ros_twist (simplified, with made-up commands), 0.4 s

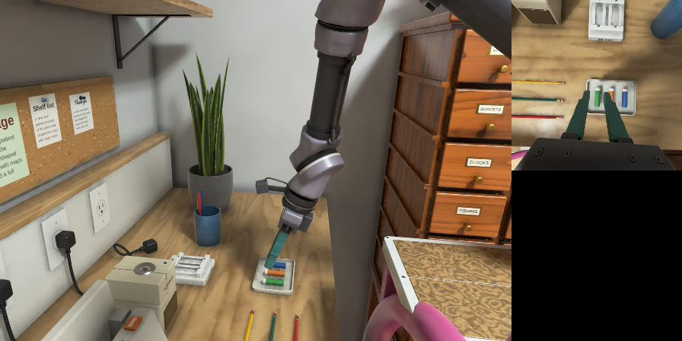R 421 395 74, 1 34 -94, 100 -5 0, 26. Camera -270 333 508, 94 14 -32, 15 -99 1

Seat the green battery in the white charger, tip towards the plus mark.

twist: {linear: {x: 0.008, y: -0.013, z: -0.093}, angular: {x: -0.01, y: -0.01, z: 0.09}}
gripper: {position: 0.026}
